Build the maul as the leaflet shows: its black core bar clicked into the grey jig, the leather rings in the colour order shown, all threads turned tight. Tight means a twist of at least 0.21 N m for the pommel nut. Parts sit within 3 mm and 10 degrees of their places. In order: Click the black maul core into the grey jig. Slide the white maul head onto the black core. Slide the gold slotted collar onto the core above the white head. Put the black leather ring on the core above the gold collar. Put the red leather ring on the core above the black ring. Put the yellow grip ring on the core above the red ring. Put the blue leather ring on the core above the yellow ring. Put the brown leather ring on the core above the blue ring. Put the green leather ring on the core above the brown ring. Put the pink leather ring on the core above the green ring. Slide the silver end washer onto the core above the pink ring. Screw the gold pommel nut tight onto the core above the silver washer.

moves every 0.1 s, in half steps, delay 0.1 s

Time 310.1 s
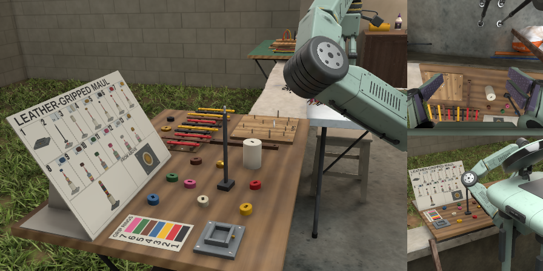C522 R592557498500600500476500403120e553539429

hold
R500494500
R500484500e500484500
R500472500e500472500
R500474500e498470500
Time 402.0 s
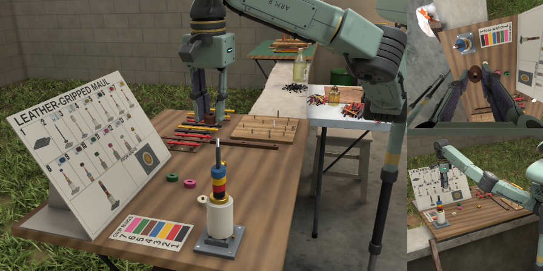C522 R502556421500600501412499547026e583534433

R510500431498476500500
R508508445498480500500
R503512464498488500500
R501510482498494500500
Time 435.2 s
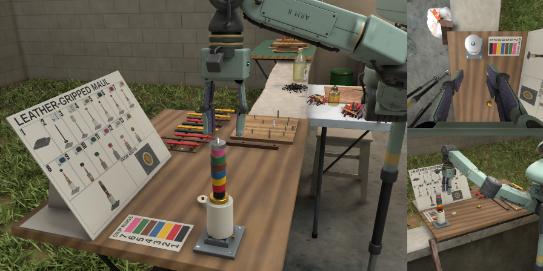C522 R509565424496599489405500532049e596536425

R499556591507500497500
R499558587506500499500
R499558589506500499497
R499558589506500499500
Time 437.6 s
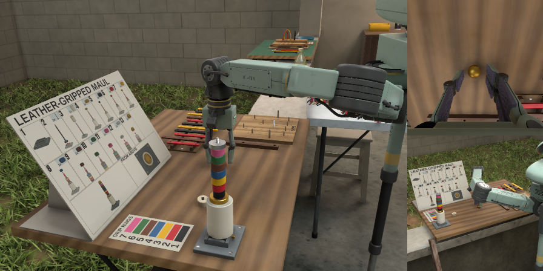C522 R509614490500600499405500532046e575551429

hold
R500504500
hold
R500500500502500500472
hold
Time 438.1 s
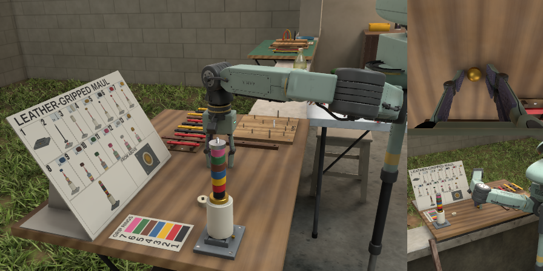C522 R509617491500600499405500532046e574552429

R500500500500500500500
hold
hold
hold
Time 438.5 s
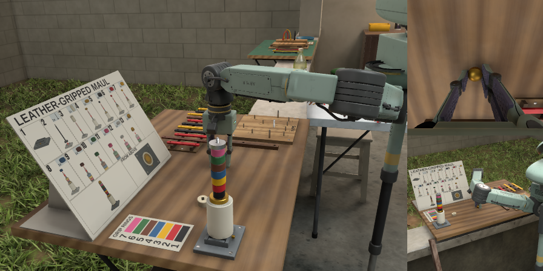C522 R509617491500600500405500532028e575552429

hold
hold
hold
hold
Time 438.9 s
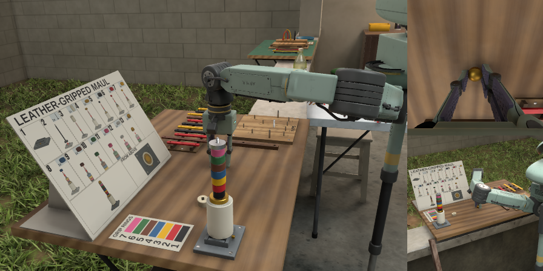C522 R509617491500600500405500532027e575552429

R500478498
R501456492
R500432476
R498420455
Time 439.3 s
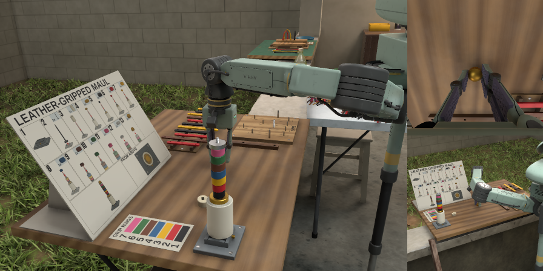C522 R509611489500600500405500532027e576550429

R496420433e532480487
R496428419
R495434412
R495434412
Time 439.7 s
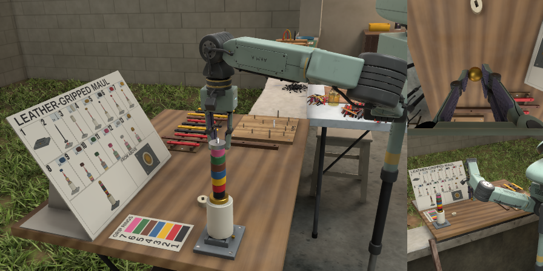C522 R508595474500600500405500532027e583546426

R495432412
R496434415
R495434412
R495432410
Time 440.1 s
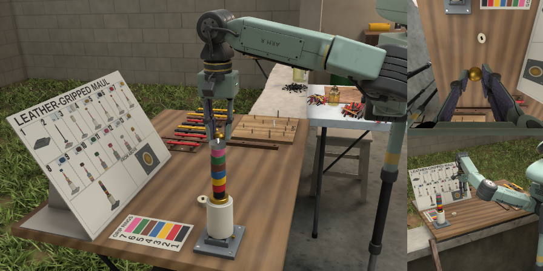C522 R507580456500600500405500532027e589542425

R494434414
R495434412
R495432410
R497438413
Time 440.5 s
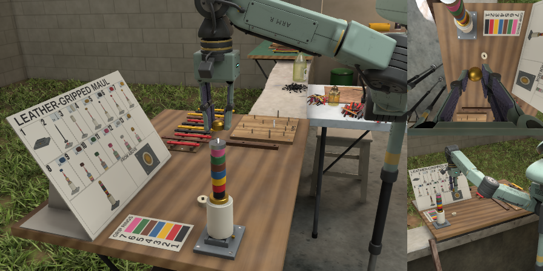C522 R506566436500600501405500532027e590538427

R494454416
R494470416
R495486422
R495496426
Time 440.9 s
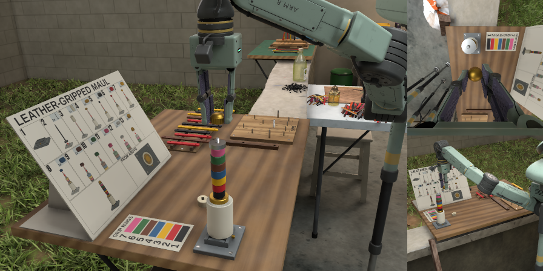C522 R505557418500600501405500532027e586535430

R494506443
R496514459
R497512479
R499504494
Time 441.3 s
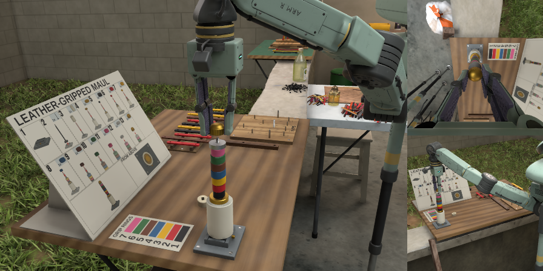C522 R505558407500600500405500532027e582536432

hold
hold
R500502500
R500506500
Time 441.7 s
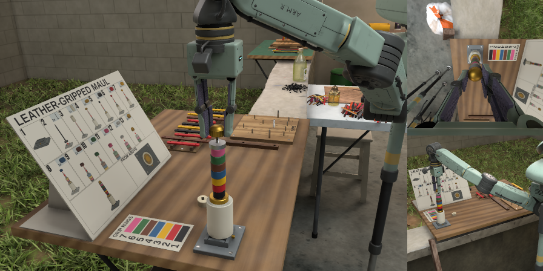C522 R505558407500600500405500532027e582536432

R500508500
R500508500
R500508500
R500510500
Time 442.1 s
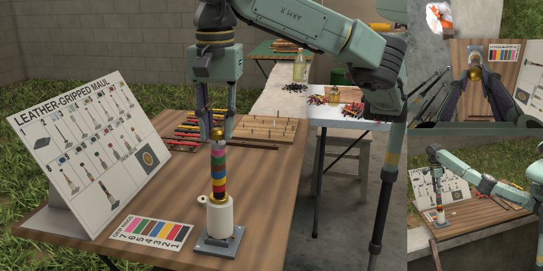C522 R505560407500600500405500532027e583537431

hold
R500502500
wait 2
R500502500500544500500
R500502500500588500500
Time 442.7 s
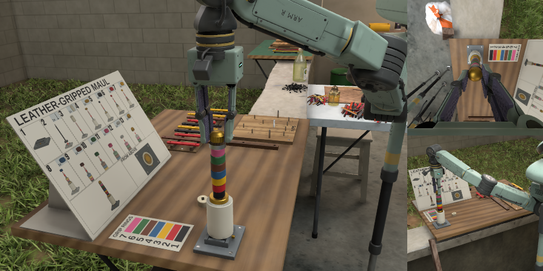C522 R505561407500600500405500532027e583538430

R500502500500608500500
R500502500500608500500
R498502500500608500500
R498502502500610500500
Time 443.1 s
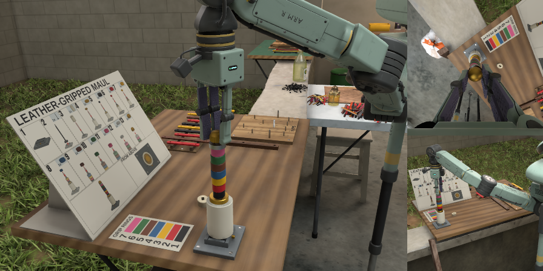C522 R505561407500600500448500585027e583539430

R498502502500608500500
R500502502500608500500
R500502500500608500500
R500502500500608498500
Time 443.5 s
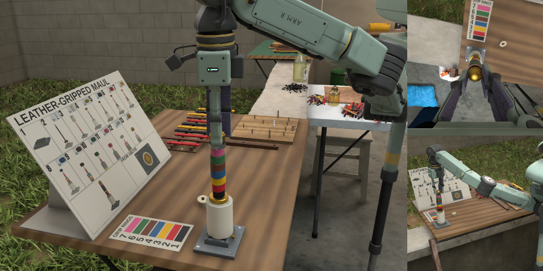C522 R505561407500600500525501597027e583540429

R498502502500610498500e497498504
R498502502500608500500
R500502500502608500500
R500502500502606498500
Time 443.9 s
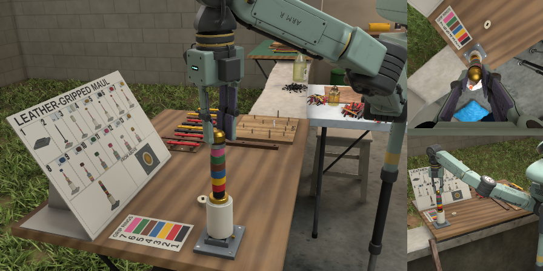C522 R505561407500600499587501549027e582540429

R500502502500608498500e500498502
R500502502500610500500
R500502500500608498500
R500502500500608498500e499496504
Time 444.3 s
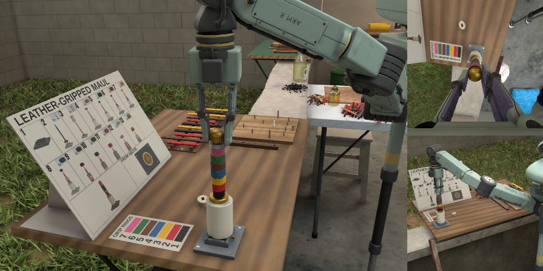C522 R505561407499600500596500474027e583540429

R500502500500606498500
R502502500500598500500
R500502500500564500500
R500502500500526498500
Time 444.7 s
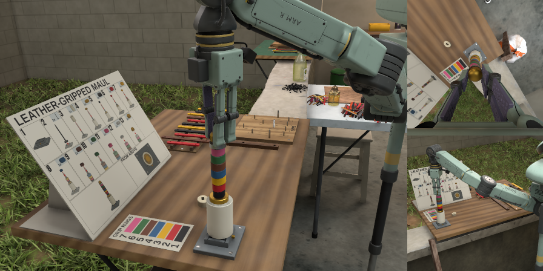C522 R504561407500600500551500414027e582540430

hold
hold
R500500500500500500500
hold
hold
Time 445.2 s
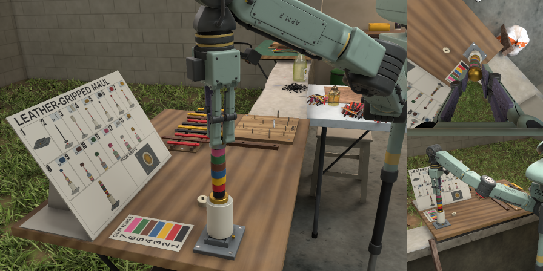C522 R504561407500600500540500409027e582540430

hold
R500500500500500500511
hold
hold
hold
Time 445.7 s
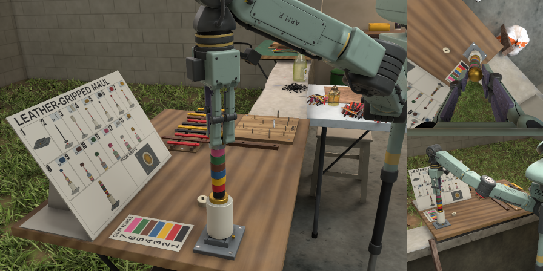C522 R504561407500600500540500409032e582540430

R500500500500496500500
R500502500500462500500
R502502500500420500500
R502502498500398500500
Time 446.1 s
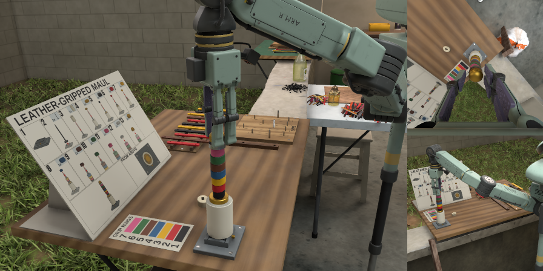C522 R504561407500600500551500414038e582540430

R500500498500392500500
R500500500500392500500
R500498502500390502500
R500500500500394502500
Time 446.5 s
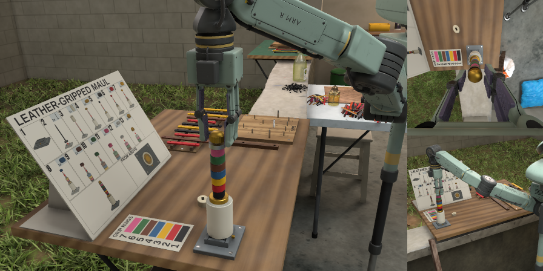C522 R504561407500600500596500473038e582539430

R500500500500394500500
R500500500500392500500
R500500500500392500500
R500500500500392500500
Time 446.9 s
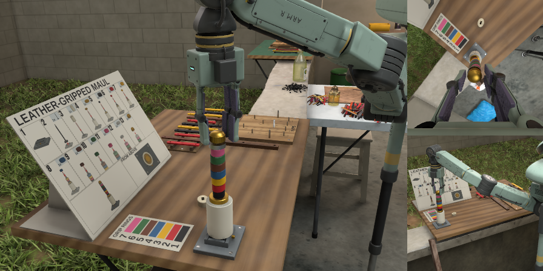C522 R504561407500600500587500550038e583538430

R500498500500392500500e505486507
R500500500500392500500
R500500500500394502500
R500500498500392502500
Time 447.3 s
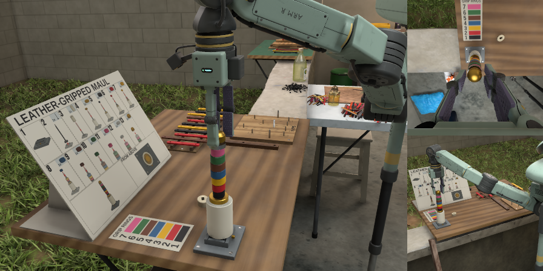C522 R505561407500600500525500597038e584535432

R500498498500390500500
R500498500500392500500
R500500500500394500500
R500500500500392500500
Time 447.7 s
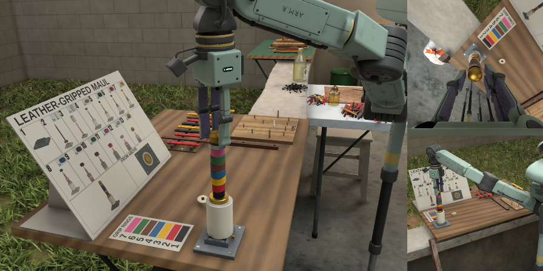C522 R504561407500600500448500585038e584534432

R500500500500390500500
R500500502500392500500
R500500500500392500500
R500500500500392500500
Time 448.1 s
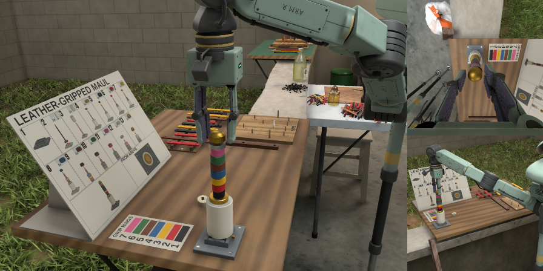C522 R504561407500600500403500523038e585532433

R500498500500392500500
R500500500500390500500e500500500
R500500500500392500500
R500502500500392500500e500504498
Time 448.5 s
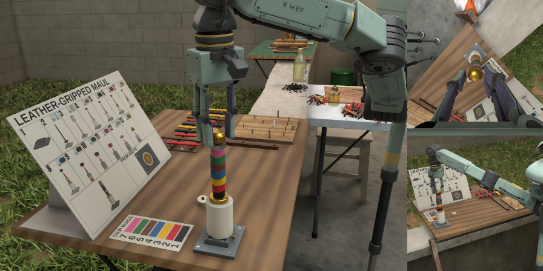C522 R504561407500600500416500446038e585531434

R500498500500394500500
R500500500500428500500
hold
hold
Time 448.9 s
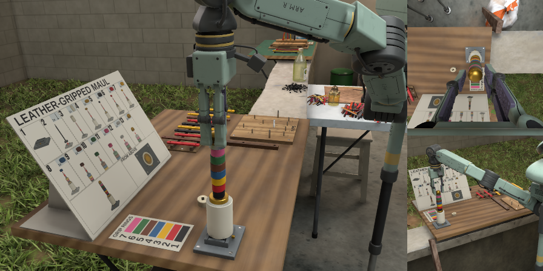C522 R504561407500600500471500404038e585531435

R500500498500500500478
hold
R500500500
hold
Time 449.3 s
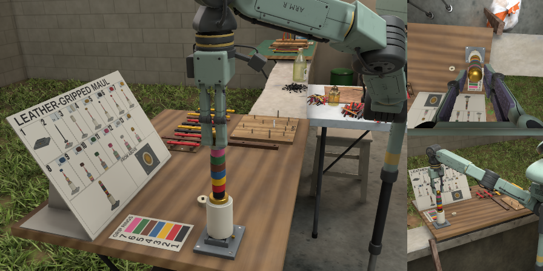C522 R504561407500600500473500404033e585531435

hold
hold
hold
hold
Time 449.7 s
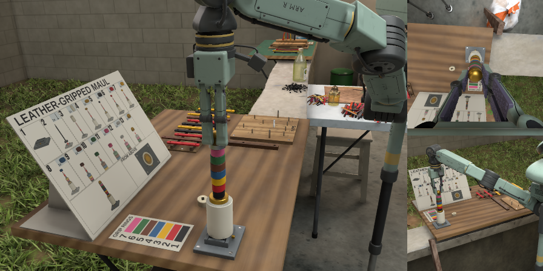C522 R504561407500600500473500404027e585531435

R500500500500544500500
R500500500500588500500
R500500500500606500500
R500500500500604500500
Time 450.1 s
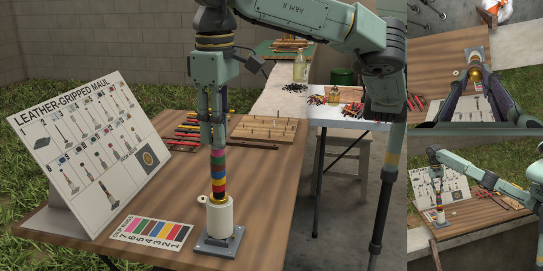C522 R504561407500600500444500417027e585531434

R500500500500608500500
R500500500500608500500
R500500502500608500500
R500500502500606500500
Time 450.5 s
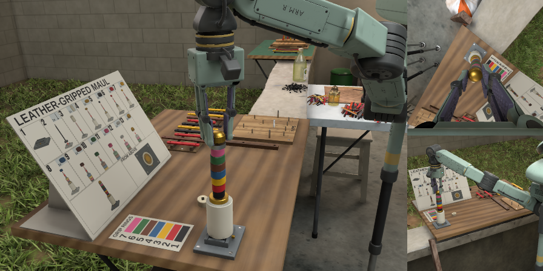C522 R505561407500600500402500480027e584533433

R500500500500606500500
R500500500500606500500
R500500500500608500500
R500500500500608500500
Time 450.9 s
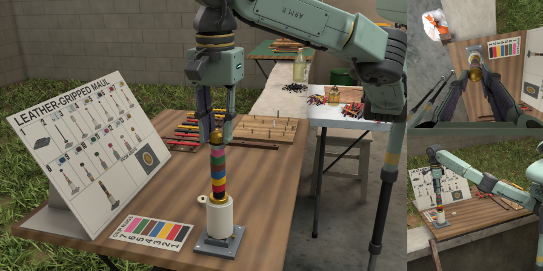C522 R504561407500600500417500555027e584535432

R500500500500606500500
R500500500500608500500
R500500500500606498500
R500500502500606498500
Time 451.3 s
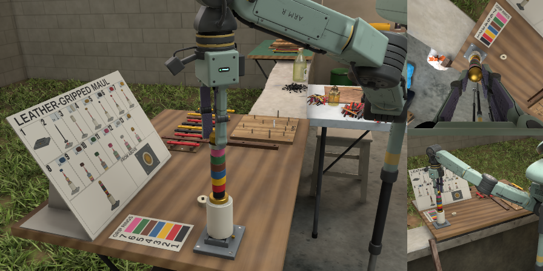C522 R504561407500600500482500598027e584537431

R500500502500608500500
R502500500500606500500
R500500500500608498500
R500500500500608498500
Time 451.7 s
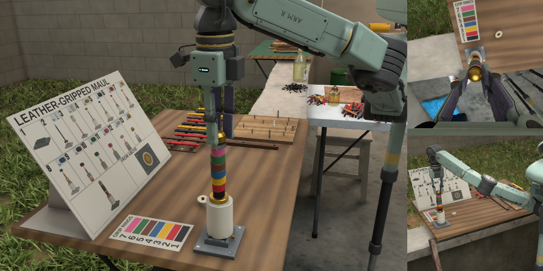C522 R504561407500600500556500583027e583538430

R500500500500606500500
R502500500500608500500
R500500500500608500500
R500500500500608498500
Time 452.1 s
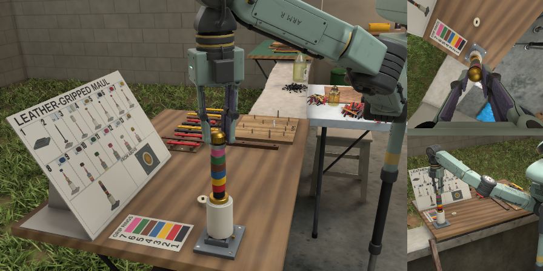C522 R505561407500600500598500519027e583539430

R500500500500608498500
R502500500500608500500e502498500
R502500500500608500500
R500500500500600500500
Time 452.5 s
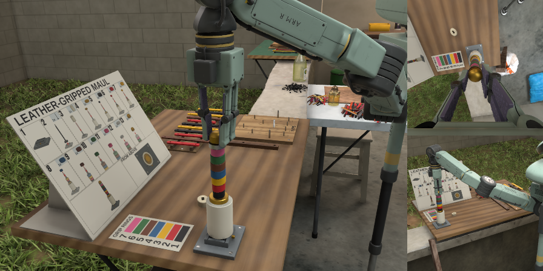C522 R504561407500600500582500443027e582540430

R500500500500564498500
hold
R500500500500504500500
hold
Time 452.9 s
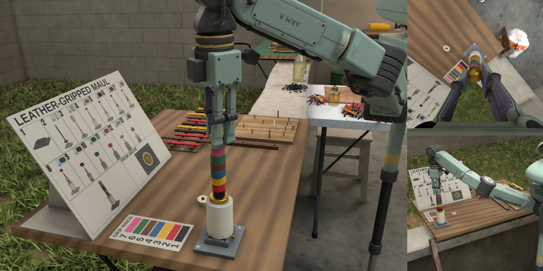C522 R504561407500600500547500412027e582540430

R500500500500500500511
hold
hold
hold
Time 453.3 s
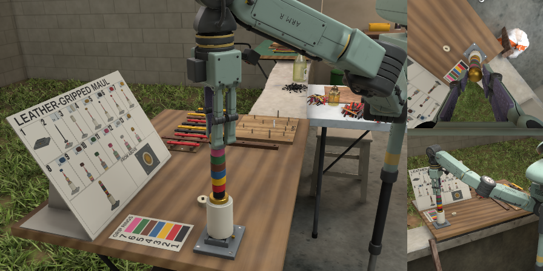C522 R505561407500600500546500411034e582540430

R500500500500492500500
R500500500500456500500
R500500500500416500500
R500500500500396500500
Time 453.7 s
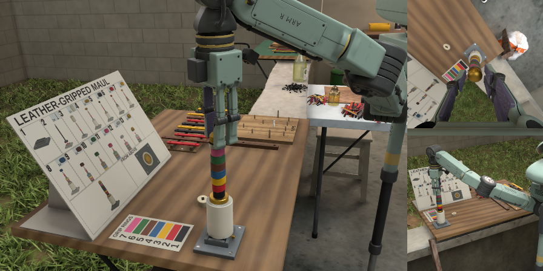C522 R505561407500600500557500418038e582540430

R500500500500394500500
R500500500500394500500
R500500500500394500500
R500500500500392500500e506486503
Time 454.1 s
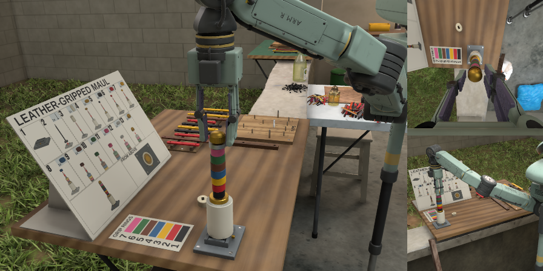C522 R504561407500600500598500482038e582539430

R500500500500394500500
R500500500500394500500
R500500500500394500500
R500500500500394500500
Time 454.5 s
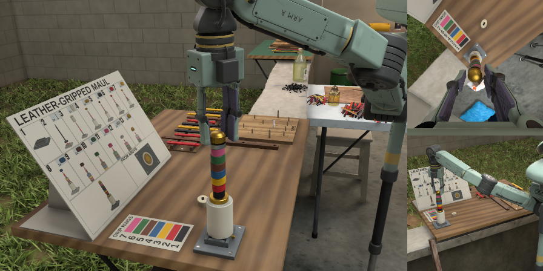C522 R504561407500600500582500558038e583537431

R500498500500392500500
R500500500500392500500
R500500500500392500500
R500500500500394500500
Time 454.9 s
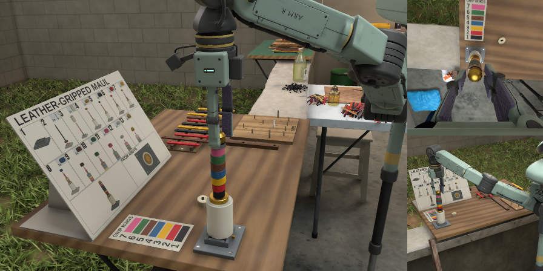C522 R504561407500600500516500599038e584536431

R500500500498392500500
R500500500500392500500
R500500500500394500500
R500500500500394500500
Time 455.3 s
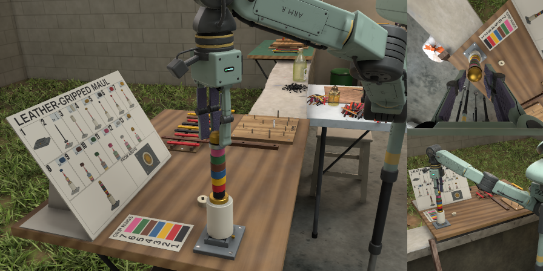C522 R504561407500600500442500581038e584534432

R500500500500394500500
R500498500500392500500
R500500500500392500500
R500500500500394500500
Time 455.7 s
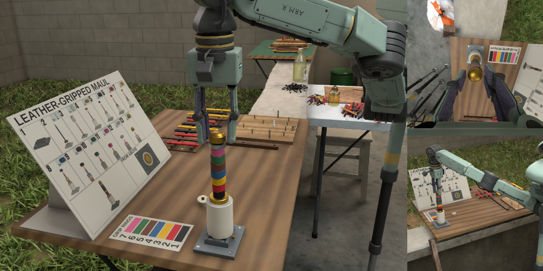C522 R505561407500600500401500515038e584532433

R500500500500394500500
R500498500500392500500e502500502
R500500500498392500500
R500502500500392500500e502502498
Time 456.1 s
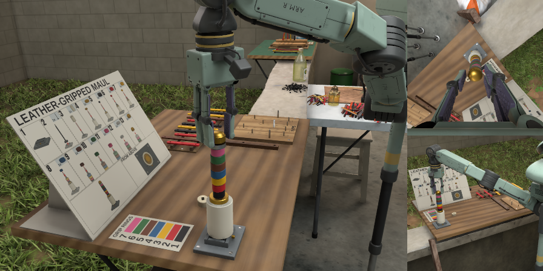C522 R504561407500600500419500441038e585531434

R500500502500400500500
R502500500500438500500
R500500500500478500500
hold
